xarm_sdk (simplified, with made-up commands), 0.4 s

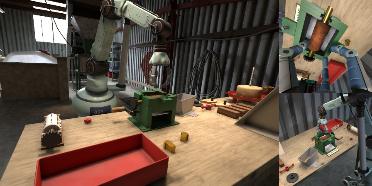R 449 170 204, 5 0 -100, 100 -7 5, 55, tips 0 -56 147, 22 12 147, -22 12 147. Base. Camera 996 -246 314, -85 48 -22, 49 87 5
arm.set_servo_cartesian([448.9, 169.8, 204.4, 177.1, -0.5, 86.3])
arm.set_gripper_position(326)
arm.move_thumb(0.0, -56.2, 146.6)
arm.move_index(21.6, 12.3, 147.1)
arm.move_middle(-21.7, 11.8, 147.2)
base.move(0.0, 0.0, 0.0)

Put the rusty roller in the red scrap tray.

arm.set_servo_cartesian([438.2, 168.5, 175.8, 177.2, -0.1, 89.7])
arm.set_gripper_position(325)
arm.move_thumb(0.0, -56.0, 147.0)
arm.move_index(21.5, 12.3, 147.2)
arm.move_middle(-22.0, 11.3, 147.5)
